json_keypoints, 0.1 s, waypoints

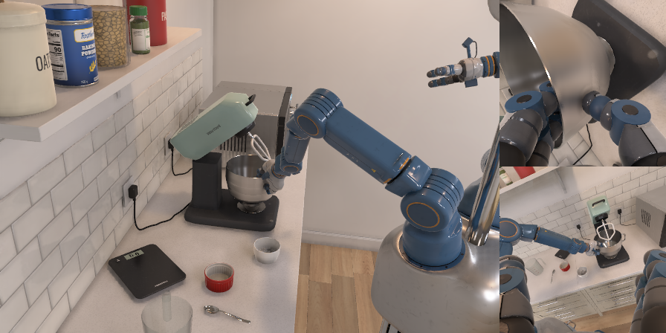R 276 -153 1533, 70 66 -28, 55 -75 -37, 115, tips 0 -72 116, 15 70 117, -15 70 117. L 641 167 1099, 67 -13 -73, -71 14 -69, 4, tips 0 11 115, 15 -16 117, -15 -16 117. Camera -431 1076 1835, 71 -55 -43, -59 -80 5
{"right": {"points": [191.9, -231.9, 1565.8, 238.8, -102.8, 1557.8, 313.3, -203.2, 1507.8], "thumb": [0.0, -71.6, 115.8], "index": [15.3, 70.4, 117.4], "middle": [-15.3, 70.4, 117.4]}, "left": {"points": [560.1, 182.8, 1186.7, 632.4, 169.2, 1091.1, 649.7, 165.8, 1107.8], "thumb": [0.0, 10.8, 114.8], "index": [14.8, -16.0, 117.3], "middle": [-15.0, -16.1, 116.9]}}

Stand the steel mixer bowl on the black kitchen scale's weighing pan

{"right": {"points": [190.7, -232.6, 1566.0, 237.7, -103.6, 1558.0, 312.1, -204.0, 1508.1]}, "left": {"points": [557.7, 182.5, 1186.3, 633.4, 167.9, 1093.8, 647.4, 165.2, 1107.8], "thumb": [0.0, -1.2, 105.8], "index": [15.7, -3.7, 109.8], "middle": [-16.0, -4.1, 109.9]}}
